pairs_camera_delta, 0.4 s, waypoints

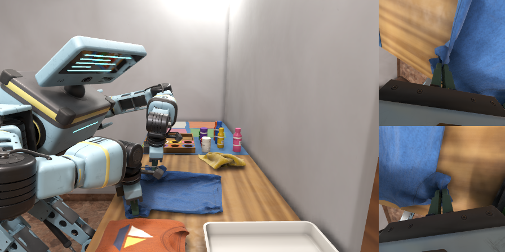R -171 264 799, 2 90 44, 33 41 -85, 5. L -137 157 993, -13 81 57, 13 59 -80, 4. Base. Camera 455, 2 -98 -22

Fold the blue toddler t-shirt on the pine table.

R: position x=+1 y=+0 z=+0 rotation rx=-0.9 ry=+0.0 rz=+0.0 grip=+2 | L: position x=-2 y=+26 z=-15 rotation rx=+4.7 ry=-10.1 rz=-3.1 grip=+2 | base forward=+1 left=+1 turn_left=-0.1
